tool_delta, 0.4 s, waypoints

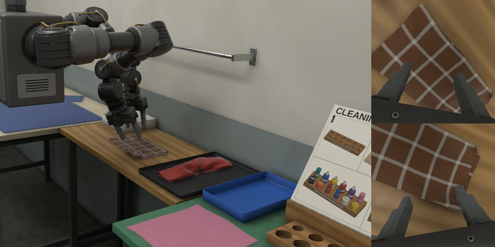R -188 523 1622, 34 91 25, 90 -24 -36, 64. L -184 517 1760, 13 99 7, 93 -10 -35, 64. Base. Camera 598, 1 27 96, 100 -5 0

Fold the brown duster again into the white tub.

R520468512501496543505 L501538518504489541503 B500500500
